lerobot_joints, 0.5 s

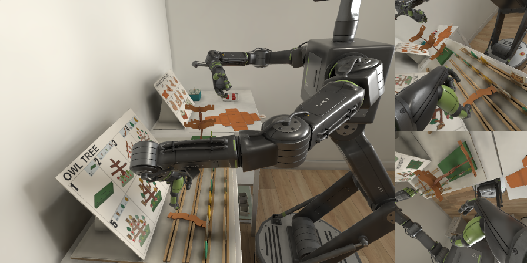R joints 77 51 -72 88 -42 85 -81, 428 -114 286, -45 89 8, 0 9 -100, 64, tips 15 7 125, 24 85 126, 6 86 126, -10 40 66, -21 39 60. L joints 72 49 -71 45 113 -97 -106, 507 395 98, -1 0 -100, 20 98 0, 42, tips 15 -7 121, 15 -84 118, 6 -43 75, -10 -40 66, -21 -39 59. Torso joints 445. Base. Camera 339 877 554, 20 -87 -44, -98 -19 -7
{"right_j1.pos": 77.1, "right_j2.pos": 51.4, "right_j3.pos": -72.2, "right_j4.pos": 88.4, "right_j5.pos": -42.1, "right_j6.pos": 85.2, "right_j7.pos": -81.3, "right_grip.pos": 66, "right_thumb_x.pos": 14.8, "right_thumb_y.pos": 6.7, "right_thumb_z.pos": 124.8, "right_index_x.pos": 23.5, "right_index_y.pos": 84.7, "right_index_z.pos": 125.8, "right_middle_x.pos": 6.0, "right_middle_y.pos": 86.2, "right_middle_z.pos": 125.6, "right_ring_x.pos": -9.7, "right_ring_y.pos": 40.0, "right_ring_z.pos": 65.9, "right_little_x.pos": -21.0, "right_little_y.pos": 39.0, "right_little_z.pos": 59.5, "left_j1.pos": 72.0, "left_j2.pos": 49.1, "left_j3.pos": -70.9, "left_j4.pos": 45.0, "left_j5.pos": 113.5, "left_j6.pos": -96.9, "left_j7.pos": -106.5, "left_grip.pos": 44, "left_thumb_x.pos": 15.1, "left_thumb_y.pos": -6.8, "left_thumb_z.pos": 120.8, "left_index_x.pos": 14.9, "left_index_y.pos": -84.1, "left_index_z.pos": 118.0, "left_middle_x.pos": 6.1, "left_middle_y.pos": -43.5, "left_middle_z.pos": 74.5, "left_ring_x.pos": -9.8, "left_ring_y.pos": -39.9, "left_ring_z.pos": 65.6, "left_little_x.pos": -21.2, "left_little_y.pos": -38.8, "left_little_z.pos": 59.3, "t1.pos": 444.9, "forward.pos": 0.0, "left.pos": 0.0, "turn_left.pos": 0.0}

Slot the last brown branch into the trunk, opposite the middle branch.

{"right_j1.pos": 83.0, "right_j2.pos": 35.0, "right_j3.pos": -77.2, "right_j4.pos": 84.5, "right_j5.pos": -42.8, "right_j6.pos": 82.4, "right_j7.pos": -64.9, "right_grip.pos": 28, "right_thumb_x.pos": 14.8, "right_thumb_y.pos": 24.5, "right_thumb_z.pos": 124.8, "right_index_x.pos": 23.5, "right_index_y.pos": 66.1, "right_index_z.pos": 125.7, "right_middle_x.pos": 6.0, "right_middle_y.pos": 65.9, "right_middle_z.pos": 125.6, "right_ring_x.pos": -9.8, "right_ring_y.pos": 40.3, "right_ring_z.pos": 65.2, "right_little_x.pos": -21.5, "right_little_y.pos": 38.3, "right_little_z.pos": 58.9, "left_j1.pos": 70.3, "left_j2.pos": 47.8, "left_j3.pos": -70.8, "left_j4.pos": 42.4, "left_j5.pos": 113.1, "left_j6.pos": -95.7, "left_j7.pos": -108.8, "left_grip.pos": 24, "left_thumb_x.pos": 16.3, "left_thumb_y.pos": -18.8, "left_thumb_z.pos": 106.7, "left_index_x.pos": 16.4, "left_index_y.pos": -71.6, "left_index_z.pos": 107.7, "left_middle_x.pos": 6.1, "left_middle_y.pos": -43.5, "left_middle_z.pos": 74.5, "left_ring_x.pos": -9.9, "left_ring_y.pos": -39.9, "left_ring_z.pos": 65.8, "left_little_x.pos": -21.0, "left_little_y.pos": -38.9, "left_little_z.pos": 59.0, "t1.pos": 445.4, "forward.pos": -0.1, "left.pos": 0.1, "turn_left.pos": 0.0}
